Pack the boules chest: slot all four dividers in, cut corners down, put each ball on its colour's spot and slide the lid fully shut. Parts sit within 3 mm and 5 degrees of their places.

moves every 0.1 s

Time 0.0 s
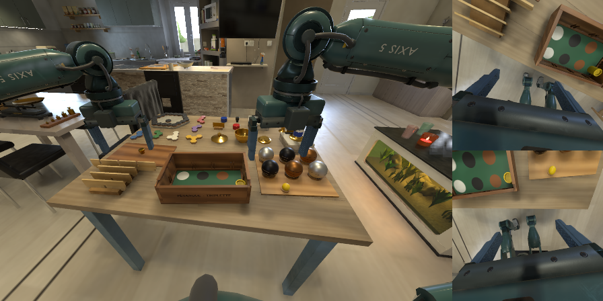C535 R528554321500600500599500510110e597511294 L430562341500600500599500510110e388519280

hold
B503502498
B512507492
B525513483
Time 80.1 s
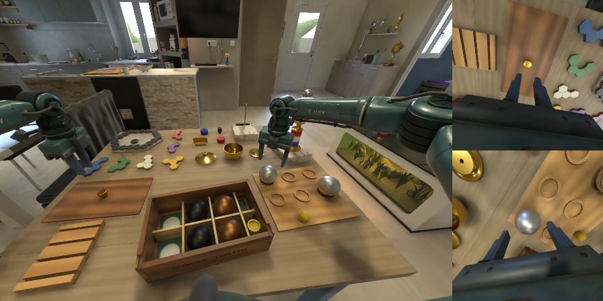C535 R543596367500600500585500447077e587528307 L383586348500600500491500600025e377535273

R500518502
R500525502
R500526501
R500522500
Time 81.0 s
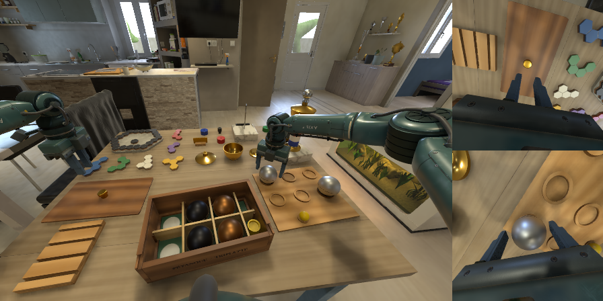C535 R543610368500600500584500447085e586535309 L383586348500600500491500600025e378535273

hold
hold
hold
hold
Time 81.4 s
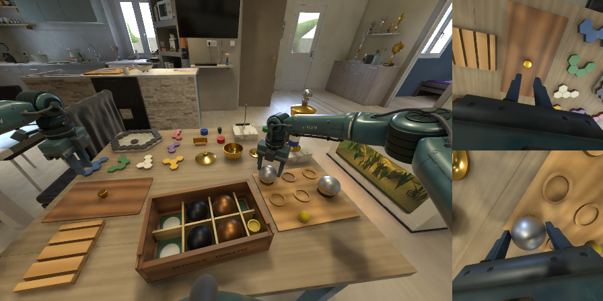C535 R543610368500600500584500446072e586535309 L383586348500600500491500600025e377535273

hold
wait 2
R500487500
R500472500
R499452501
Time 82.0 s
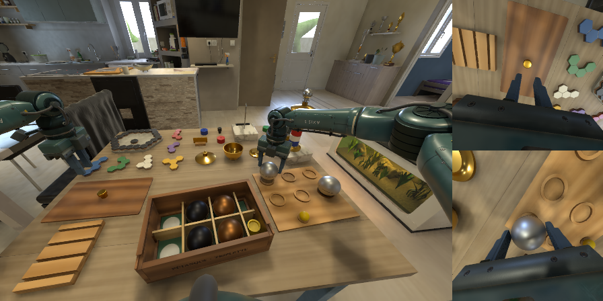C535 R543603368500600500585500447072e586533308 L383586348500600499491501600025e377535273

R497440498e500472495
R488441490e498469494
R475451480
R463472469
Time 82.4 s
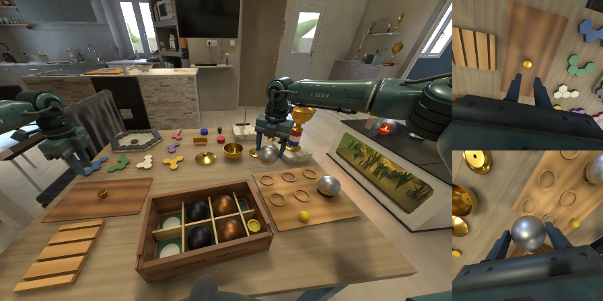C535 R536581362500600500585500447072e586522306 L383586348500600499491501600025e377535273

R455488462
R452497459
R452498459
R453498459e478489504
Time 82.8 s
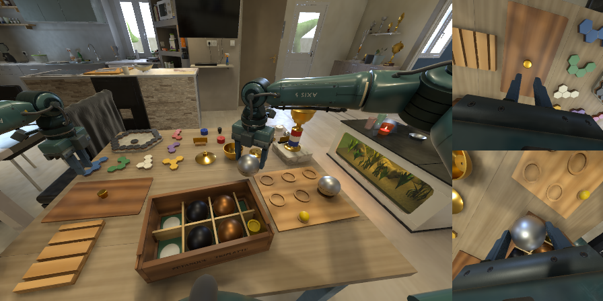C535 R518580347500600500585500447072e581517307 L383587348500600499491501600025e377535273

R453498459e473488504
R452498459e469489504
R451498458e466491504
R452497459e463491503
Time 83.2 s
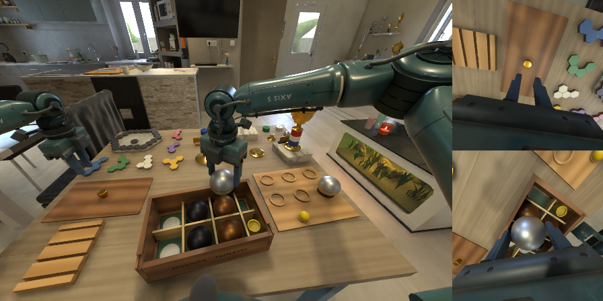C535 R494581327500600500585500447072e568513308 L383587348500600499491501600025e377535273

R452497459e460492501
R453498459e457493499
R452498459e455494496
R453498460e454496494
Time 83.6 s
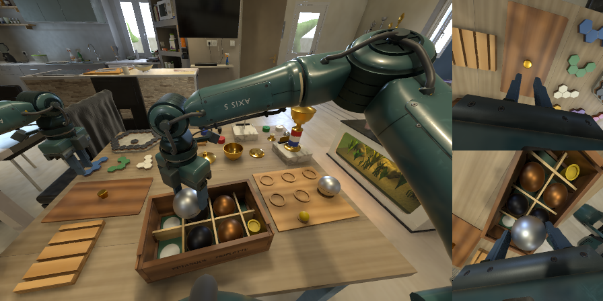C535 R473580310500600500585500447072e549510308 L383587348500600499491501600025e378535273

R456500462e455498492
R467505472e465501493
R479509482
R490506492
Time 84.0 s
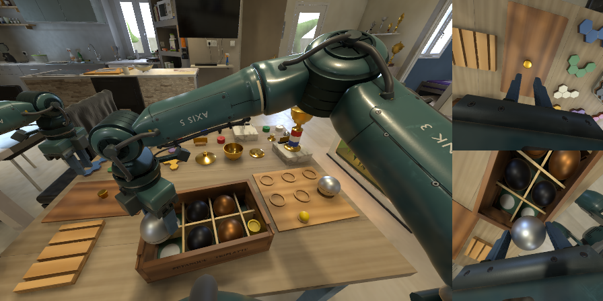C535 R461584299500600500585500447072e534510306 L383587348500600499491501600025e378535273

R497501498
hold
hold
hold
R501507500
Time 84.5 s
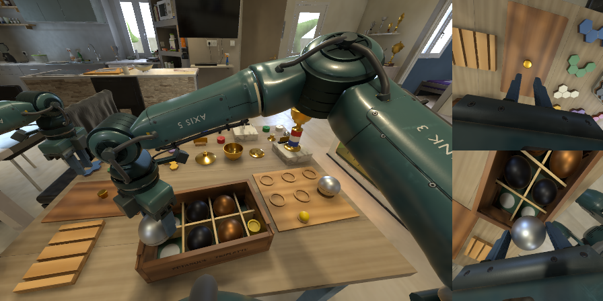C535 R460584299500600500585500447072e533511306 L383587348500600499491500600025e378535273

R501518500499500501500
R501529500
R501533500
R500533499500500500500
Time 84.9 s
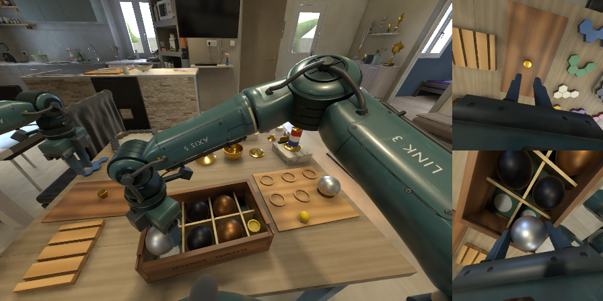C535 R461598299499600499585500447072e532517308 L383587348500600499491500600025e378535273

R500528500
R500521500
R500514500
R500506500
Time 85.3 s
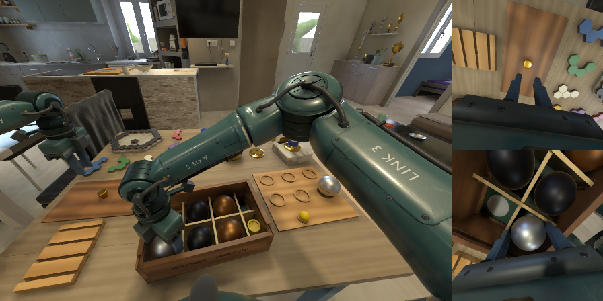C535 R460607299499600499585500447072e530522309 L383587348500600499491500600025e378535273

hold
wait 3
R501500499500500500510
R500500499500500500505
hold
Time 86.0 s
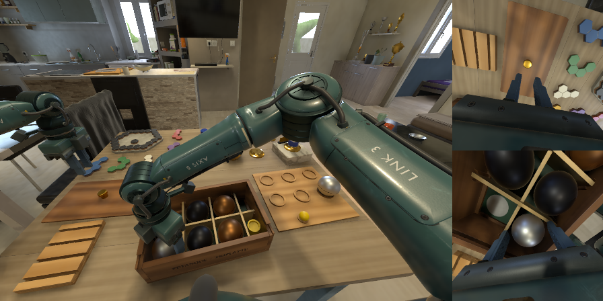C535 R461607299499600499584500447078e529522309 L383587348500600500491500600025e377535273

R500500500
hold
hold
R500487500e502490497
R502473501
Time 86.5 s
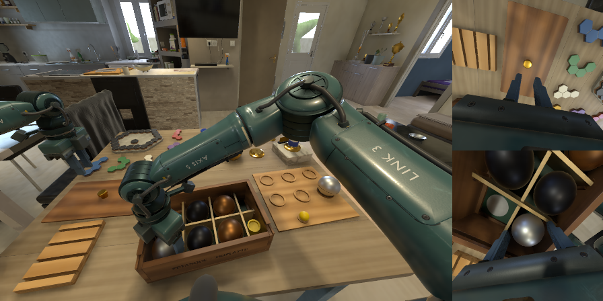C535 R461605299499600499584500447077e530521309 L383587348500600499491501600025e377535273

R512461505500502500500
R525458509500504500500
R541471515500507500500
R553488520500509500500
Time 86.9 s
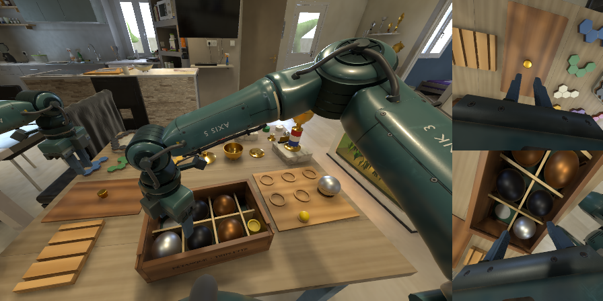C535 R471589303499600500581501442077e543511309 L383586348500600500491500600025e378535273

R559498523499510499500e557493501
R559500523499510499500
R559500523500510499500
R559501523500510499500
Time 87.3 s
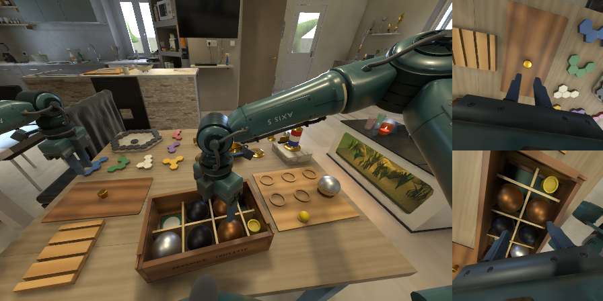C535 R496589312499600500572500430077e568510307 L383586348500600500491500600025e378535273

R560501522500510499500e556502485
R560500522500509499500e551504482
R559500523500509499500e549508480
R558500523500510500500e546510477
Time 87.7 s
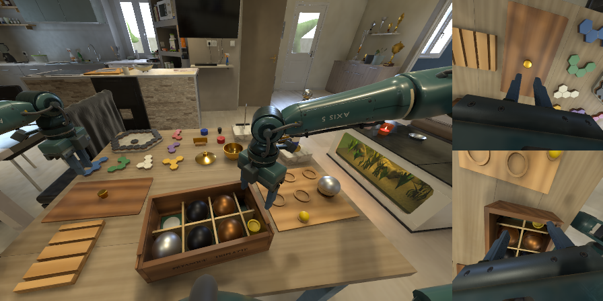C535 R522589322499600499561500421077e591513300 L383586348500600500491500600025e377535273

R558500523500510500500e542510475
R559500523500510499500e538512475
R559500523500510499500e532512476
R558500523500510499500e531519477
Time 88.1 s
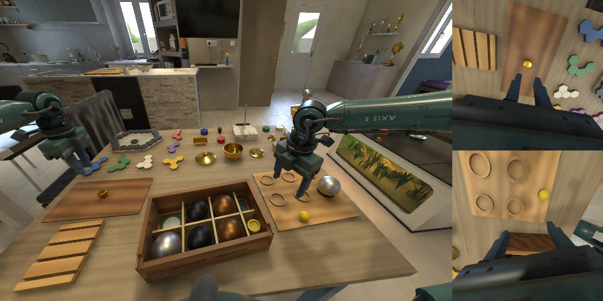C535 R548589331499600499548500412077e608518288 L383586348500600500491500600025e377535273

R558500523500509499500e526521480
R559501523500509499500
R559500523501510499500
R559501522501510499500
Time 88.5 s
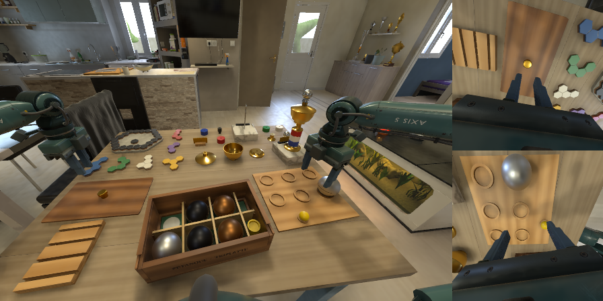C535 R573589341499600500535500406077e617526280 L383587348500600500491500600025e377535273

R558503522500510499500
R553507521500509499500
R538514516500506499500
R521518509500503499500
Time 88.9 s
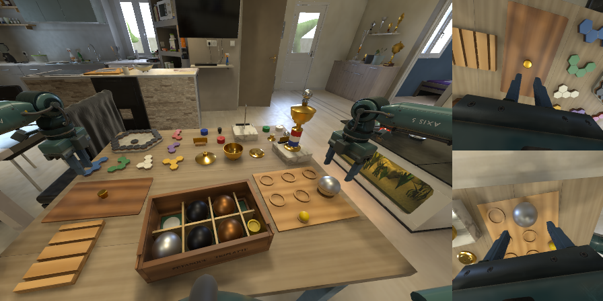C535 R595593349500600499523499403077e619530278 L383587348500600500491500600025e377535273

R508513504
R502504501501501500500
hold
hold
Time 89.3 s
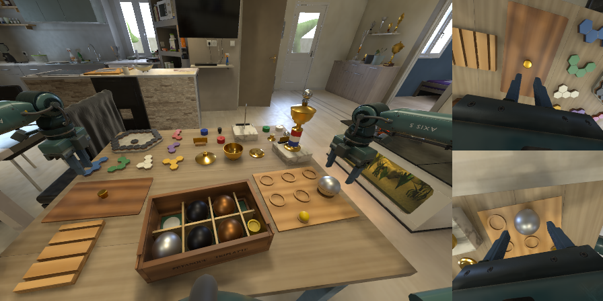C535 R598596349500600500522500402077e619531278 L383587348500600500491500600025e377535273

hold
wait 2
R499501501
hold
hold
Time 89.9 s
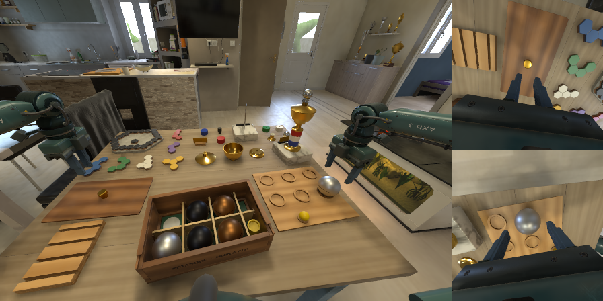C535 R597596350500600500522500402077e619531278 L383587348500600500491500600025e377535273

hold
R500509501500500500508
R500518503
R501525502
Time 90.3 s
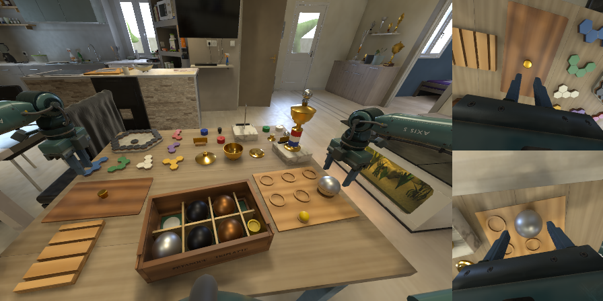C535 R597601351500600500522500402077e619532279 L383587348500600500491500600025e377535273

R501527501
R500524500
R500517500
R500509500
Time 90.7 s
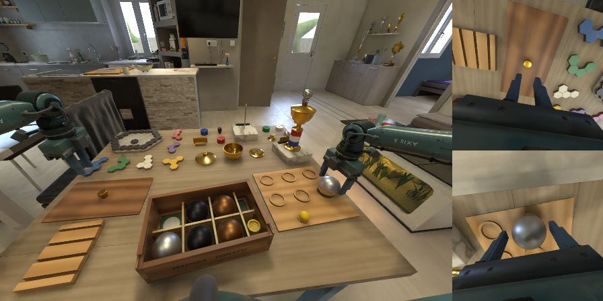C535 R597610350500600500522500402085e618535281 L383587348500600500491500600025e377535273

hold
hold
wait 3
R500500500500500500477
hold
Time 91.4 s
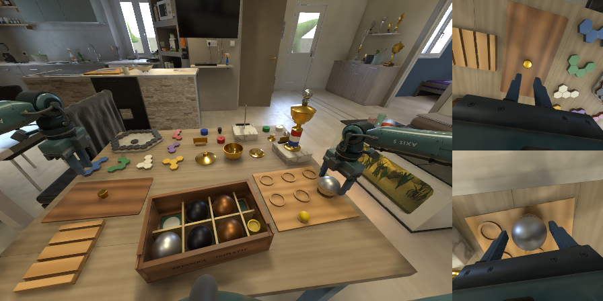C535 R597610351500600500522500402080e618535281 L383587348500600500491500600025e377535273

hold
hold
hold
hold
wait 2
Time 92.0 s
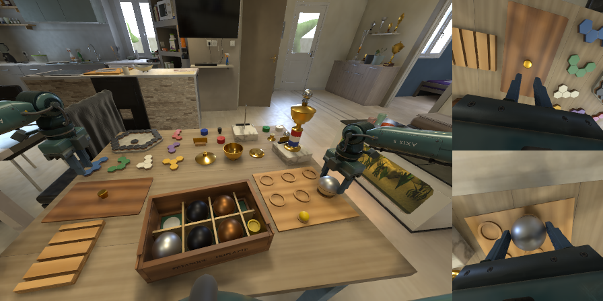C535 R597610351500600500522500402072e618535281 L383587348500600500491500600025e377535273

R500487500
R500473500
R499453501
R496442500
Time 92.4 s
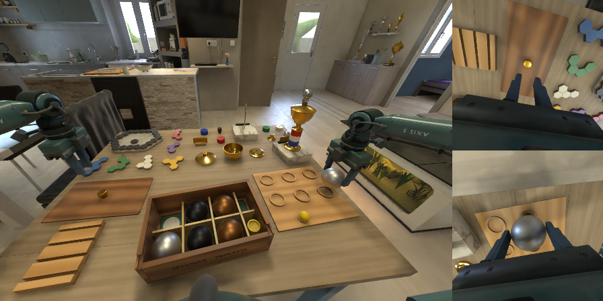C535 R597597350500600500522500402072e619533279 L383587348500600499491501600025e377535273

R485442497500502500500
R471451493500505500500
R455471489500507500500e493485505
R444487486500508500500e490486509
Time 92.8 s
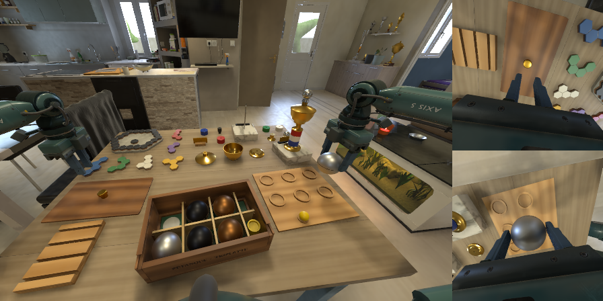C535 R583581347501600500514500401072e617527280 L383586348500600499491500600025e377535273

R440497484500509500500e487488513
R440497485500510501500e484489516
R440498485500510501500e480488519
R439498485500510500500e476488522
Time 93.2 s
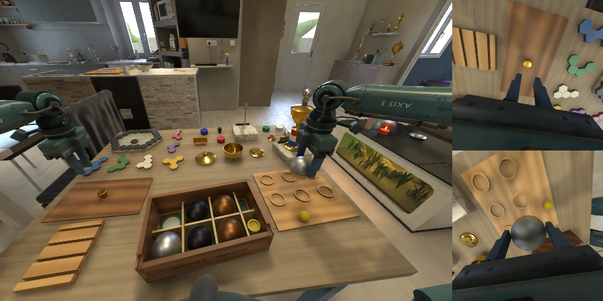C535 R560581342500600500501500400072e611521286 L383586348500600499491501600025e377535273

R440498484500510500500e472487523
R439498484500510501500e468486523
R440498485500509501500e464486522
R439498485500509501500e460487522
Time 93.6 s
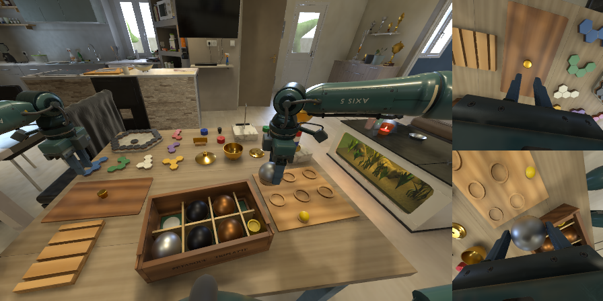C535 R531581334500600499486499401072e597516296 L383586348500600499491501600025e377535273

R439497485501510500500e457488521
R440497485501510500500e454489519
R441498485500510501500e451490515
R441498486500510501500e449492512
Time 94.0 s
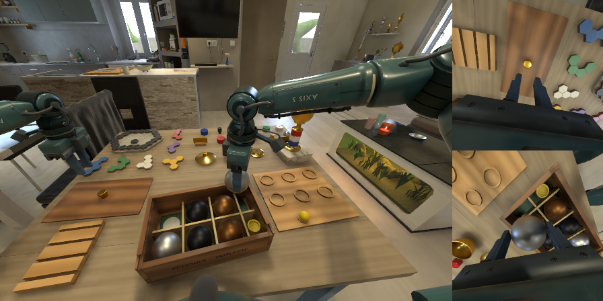C535 R505581328500600499471500404072e578511305 L383587348500600499491501600025e377535273

R440497486501510501500e447493509
R439497485501510500500e445495506
R440497485500509500500e444498502
R441498486500509501500e445501499
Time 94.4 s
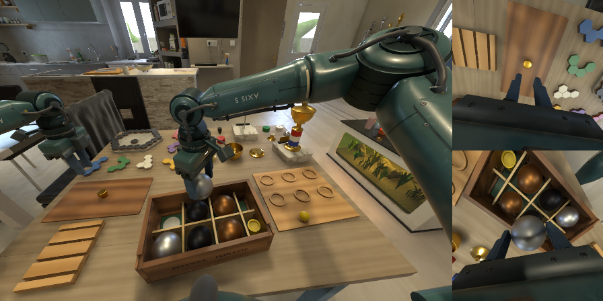C535 R482581323501600500459500409072e553509308 L383586348500600499491500600025e378535273

R442499486501510501500e446503495
R445500487501509501500e448505492
R458505490500506501500e460507493
R473508494500504501500
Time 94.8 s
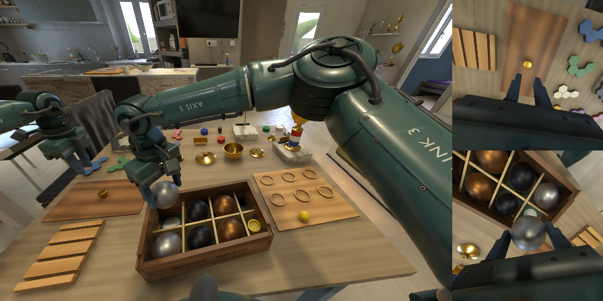C535 R458583317500600499448500415072e532512306 L383587348500600500491500600025e378535273

R489505498
hold
hold
R500498501
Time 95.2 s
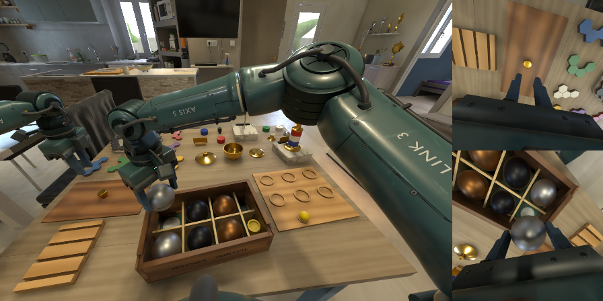C535 R456585317500600499447500415072e529513306 L383587348500600499491500600025e378535273

R500498501
hold
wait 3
R501497499
hold
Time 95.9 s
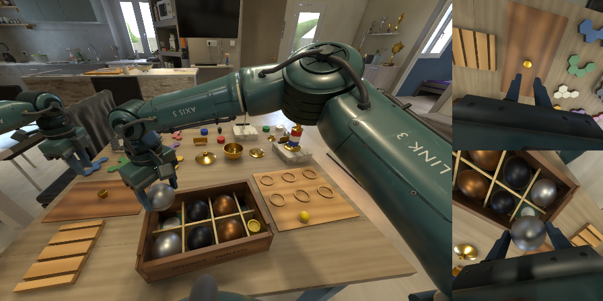C535 R456585317500600500447500415072e529513306 L383587348500600499491501600025e378535273

hold
R500498500
hold
R500500500
R499508501501501500500
R499518501
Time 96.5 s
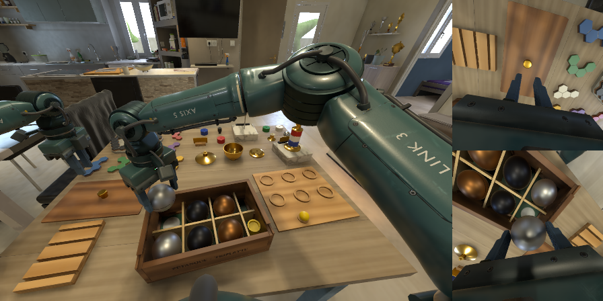C535 R456586317500600500446500416072e529514306 L383587348500600499491500600025e377535273

R499527500
R500532500
R500532500
R500528499
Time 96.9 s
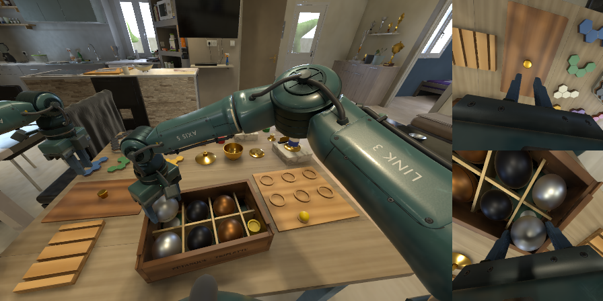C535 R456600317500600500446500416072e527521308 L383587348500600499491500600025e378535273

R500520499
R500513500
R500506500
hold
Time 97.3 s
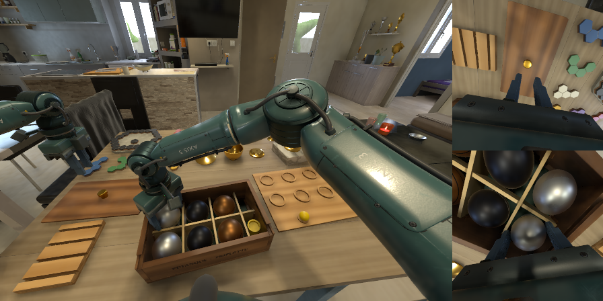C535 R456607317500600500446500416072e526525308 L383587348500600499491500600025e378535273

hold
hold
hold
R500501500500500500510
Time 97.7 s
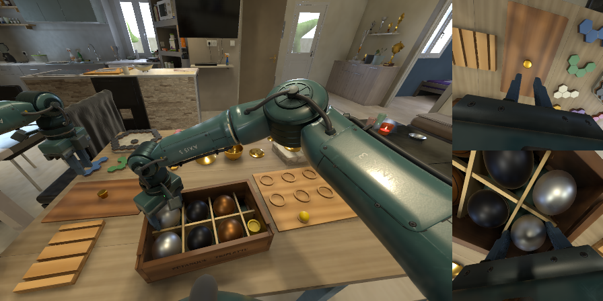C535 R456607317500600500446500416073e526525309 L383587348500600499491500600025e377535273

R500501500500500500505
hold
hold
hold
hold
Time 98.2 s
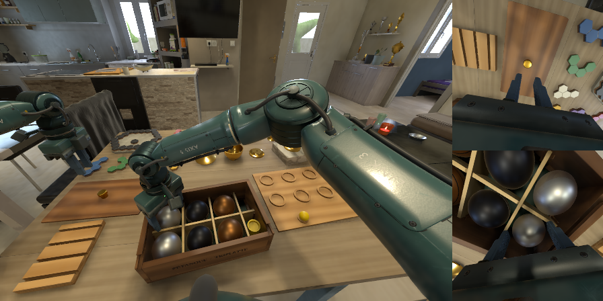C535 R456607317500600500447500415077e526525309 L383587348500600500491500600025e377535273

R499487500
R501473500
R512461500500498500500
R528458501500494500500
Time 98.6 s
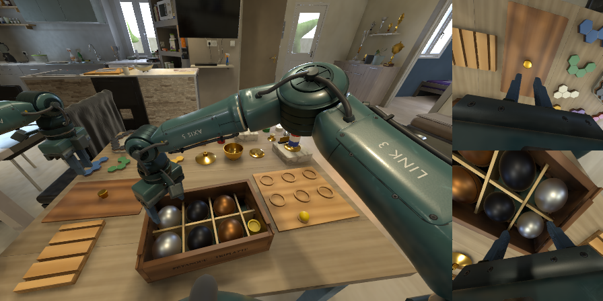C535 R460595317500600500449500414077e530519308 L383587348500600500491500600025e378535273

R545470503500490500500
R558488503500488499500e555483504
R564498504499487499500e559489502
R565500503499486500500
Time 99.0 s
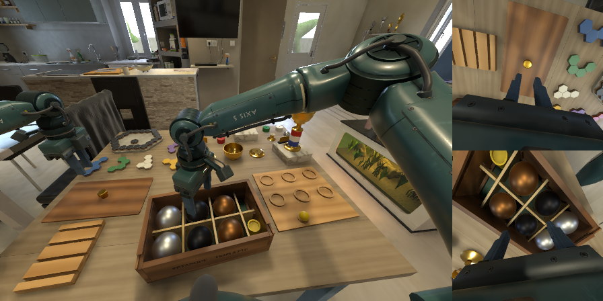C535 R484589318499600500465500406077e552511309 L383587348500600499491500600025e378535273

R565501503499486500500
R565501503500486499500
R565501504500486499500
R565501504499486499500e560506480
